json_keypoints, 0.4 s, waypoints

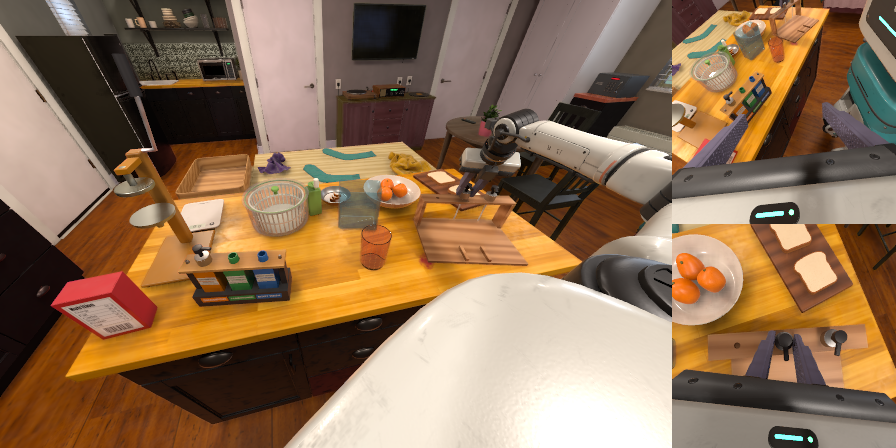R 310 -791 145, 24 -36 -90, -84 -54 0, 30. L 368 136 340, 2 -75 -66, -100 0 -3, 128. Base. Head -42 40. Camera 133 -58 531, 57 -52 -64, -67 -74 0
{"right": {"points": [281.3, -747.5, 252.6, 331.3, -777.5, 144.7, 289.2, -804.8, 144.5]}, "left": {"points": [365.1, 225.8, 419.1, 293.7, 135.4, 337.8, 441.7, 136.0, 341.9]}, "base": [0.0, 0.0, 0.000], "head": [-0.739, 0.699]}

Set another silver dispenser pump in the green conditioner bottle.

{"right": {"points": [284.7, -737.9, 357.2, 332.4, -769.1, 249.4, 295.8, -793.8, 249.4]}, "left": {"points": [365.0, 226.0, 419.0, 293.7, 135.6, 337.8, 441.6, 136.3, 341.9]}, "head": [-0.738, 0.699]}
